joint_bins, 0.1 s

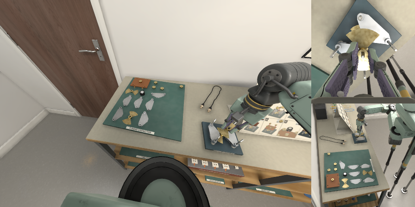R joints 108 105 -71 121 -68 98 -111, 499 -267 104, 0 0 -100, -79 -61 0, 18. Torso joints 587. Base. Camera 234 12 495, 67 10 -74, 15 -99 0

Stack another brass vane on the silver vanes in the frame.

128 125 124 130 124 126 129 22 128 128 128 128
